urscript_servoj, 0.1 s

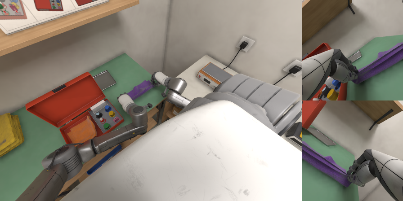R joints -19 32 -10 116 -1 -30 31, 498 -394 62, 44 1 -90, 90 1 44, 0, tips 17 40 134, 26 53 135, 7 52 135, -11 47 61. L joints 41 2 -94 88 -23 -96 104, 495 -156 62, 44 0 -90, -90 -1 -44, 0, tips 17 -43 135, 27 -55 136, 6 -55 135, -11 -46 60. Torso joints 889. Base. Head -40 60. Camera 105 -46 711, 39 -32 -86, -64 -77 0
servoj([-0.3316, 0.5551, -0.1768, 2.0219, -0.0104, -0.5196, 0.5439]) # right
rq_move(255) # right
set_thumb([0.017, 0.040, 0.134]) # right
set_index([0.026, 0.053, 0.135]) # right
set_middle([0.007, 0.052, 0.135]) # right
set_ring([-0.011, 0.047, 0.061]) # right
servoj([0.7190, 0.0383, -1.6388, 1.5315, -0.3931, -1.6751, 1.8238]) # left
rq_move(255) # left
set_thumb([0.017, -0.043, 0.135]) # left
set_index([0.027, -0.055, 0.136]) # left
set_middle([0.006, -0.055, 0.135]) # left
set_ring([-0.011, -0.046, 0.060]) # left
set_torso([0.889])
set_base([0.000, 0.000, 0.0000])
set_head([-0.6947, 1.0398])

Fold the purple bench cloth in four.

servoj([-0.4050, 0.4663, -0.1462, 1.9684, -0.0760, -0.3617, 0.5065]) # right
set_thumb([0.018, 0.056, 0.128]) # right
set_index([0.023, 0.046, 0.132]) # right
set_middle([0.006, 0.044, 0.131]) # right
set_ring([-0.011, 0.046, 0.061]) # right
servoj([0.6807, 0.0171, -1.7183, 1.4783, -0.4609, -1.6965, 1.8918]) # left
rq_move(254) # left
set_thumb([0.019, -0.064, 0.127]) # left
set_index([0.023, -0.044, 0.131]) # left
set_middle([0.006, -0.046, 0.131]) # left
